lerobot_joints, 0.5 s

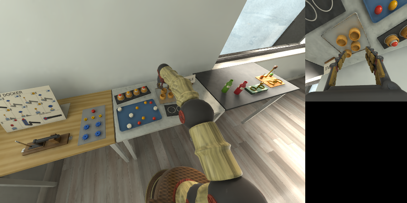R joints -18 5 67 35 -13 49 31, 778 197 159, 44 -4 -90, 10 99 1, 67. Torso joints 174. Base. Camera 55 204 801, 64 8 -77, 13 -99 0
{"j1.pos": -18.3, "j2.pos": 5.4, "j3.pos": 66.9, "j4.pos": 34.9, "j5.pos": -13.3, "j6.pos": 49.0, "j7.pos": 30.8, "grip.pos": 51, "t1.pos": 173.7, "forward.pos": 0.0, "left.pos": 0.0, "turn_left.pos": 0.0}

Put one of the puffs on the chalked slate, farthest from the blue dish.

{"j1.pos": -18.2, "j2.pos": 5.4, "j3.pos": 67.0, "j4.pos": 34.7, "j5.pos": -13.3, "j6.pos": 49.3, "j7.pos": 30.7, "grip.pos": 51, "t1.pos": 134.0, "forward.pos": -0.1, "left.pos": 0.0, "turn_left.pos": 0.0}
